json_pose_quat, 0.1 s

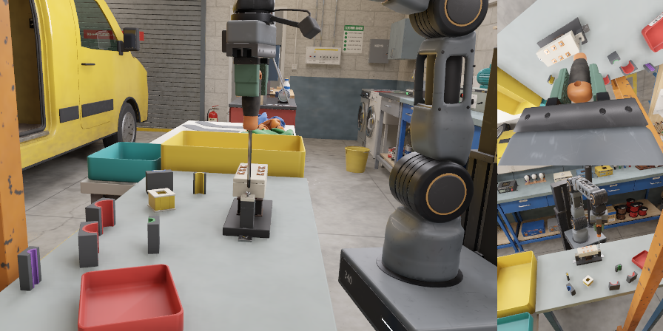R 403 -7 260, -2 1 -100, 50 87 0, 31. Base. Camera 535 723 298, -17 -96 -22, -98 17 4
{"arm": {"position": [0.403, -0.007, 0.260], "rotation": [0.011, -0.258, -0.966, -0.002], "gripper": 0.031}, "base": [0.000, 0.000, 0.000]}

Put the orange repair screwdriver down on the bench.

{"arm": {"rotation": [0.012, -0.453, -0.891, -0.003], "gripper": 0.000}}
